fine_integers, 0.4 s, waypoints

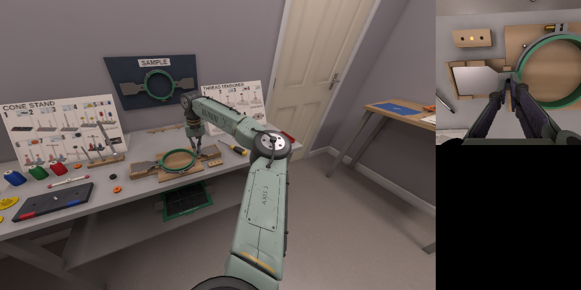R 802 177 38, 0 0 -100, -43 90 0, 8. Base. Camera 243 10 482, 80 9 -59, 11 -99 0
80229,17703,3752,-6945,30636,30,758,0,0,0

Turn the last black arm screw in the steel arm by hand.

80156,17070,3751,7894,30388,42,522,11,7,0
